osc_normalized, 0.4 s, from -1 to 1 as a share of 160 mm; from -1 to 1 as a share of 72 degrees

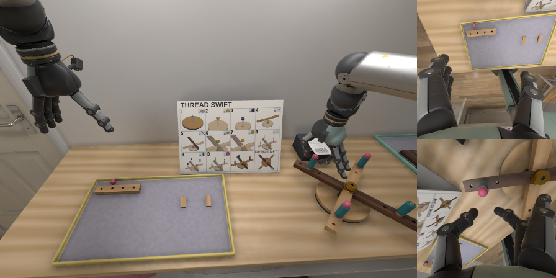R 628 -300 162, 0 0 -100, -64 -77 0, 29, tips 0 -25 145, 23 92 138, 0 22 147, -23 95 135. L 470 366 355, 0 0 -100, 0 -100 0, 126, tips 0 76 145, 23 -74 147, 0 -74 147, -23 -74 147. Base. Camera 141 10 613, 77 9 -64, 11 -99 0

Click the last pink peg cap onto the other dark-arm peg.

[-0.317, 0.389, 0.004, 0.002, 0.005, -0.419, 0.55, 0.000, 0.000, 0.000, 0.000, 0.007, -0.005, 0.000, 0.000, 0.000, 0.000, 0.026, -0.020, -0.003, -0.001, 0.001, 0.000, 0.000, 0.000, -1.00, 0.000, 0.000, 0.000, 0.000, 0.000, 0.000, 0.000, 0.000, 0.000, 0.000, 0.000, 0.000, 0.000, 0.000, 0.000]
